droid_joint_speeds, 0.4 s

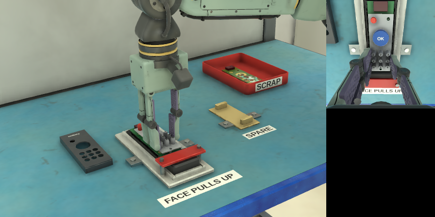R joints 25 112 -81 96 -67 96 -101, 669 227 928, 0 0 -100, -8 -100 0, 33. Torso joints 565. Camera 65 623 1319, 75 -50 -43, -57 -82 -5

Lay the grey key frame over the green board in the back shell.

[0.00, -0.02, -0.02, 0.03, -0.02, -0.02, 0.01, 0.76, 0.000]
